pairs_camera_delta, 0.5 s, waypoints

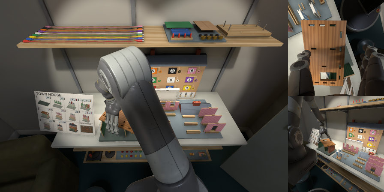R -149 149 863, 16 74 65, -42 65 -63, 152, tips 0 -93 176, 30 91 178, 0 91 178, -30 90 178. Base. Camera 890, 0 -72 -70

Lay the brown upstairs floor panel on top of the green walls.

position x=-4 y=-31 z=+38 rotation rx=+2.7 ry=-7.9 rz=+5.5 grip=-1 thumb thumb_x=+0 thumb_y=+0 thumb_z=+0 index index_x=+0 index_y=+0 index_z=+0 middle middle_x=+0 middle_y=+0 middle_z=+0 ring ring_x=+0 ring_y=+0 ring_z=+0 | base forward=+0 left=+0 turn_left=+0.0
